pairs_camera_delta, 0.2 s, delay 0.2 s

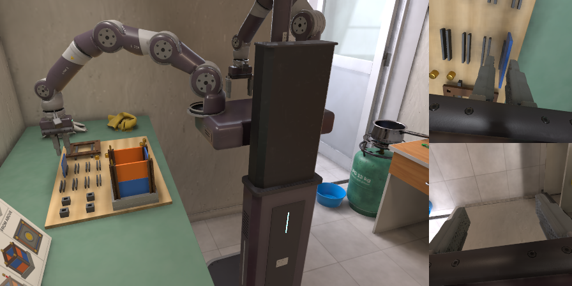R 112 -222 1348, 0 91 41, -94 14 -31, 94. L -532 27 1051, 1 91 41, -94 15 -31, 20. Base. Camera 563, 1 -91 -41

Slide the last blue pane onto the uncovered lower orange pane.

R: position x=+1 y=+0 z=+0 | L: position x=-12 y=+11 z=+10 rotation rx=+0.1 ry=-0.2 rz=+0.6 | base forward=+0 left=+0 turn_left=+0.0
